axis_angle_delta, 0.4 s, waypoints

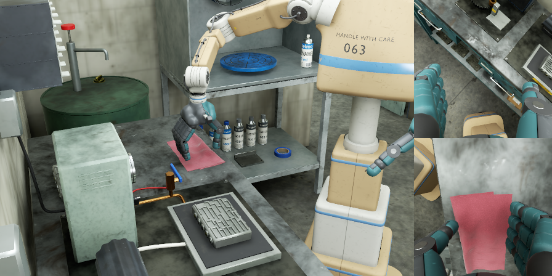R 276 -540 61, 1 1 -100, 71 -71 0, 102, tips 0 -65 181, 43 63 184, 14 63 184, -14 63 184, -43 63 184. L 595 176 248, 53 -21 -82, -6 -98 21, 156, tips 0 97 180, 43 -93 183, 14 -93 183, -14 -93 183, -43 -93 183. Camera 1656 127 837, -82 -38 -44, -41 91 -2

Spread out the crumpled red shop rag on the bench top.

right position: 0.2 1.3 -0.6; rotation: -0.84 -0.52 0.13 0.8; gripper: 12.7; thumb: 0.0 -1.3 0.0; index: 0.0 1.2 0.0; middle: 0.0 1.2 0.0; ring: 0.0 1.2 0.0; little: 0.0 1.2 0.0
left position: 0.0 0.0 0.0
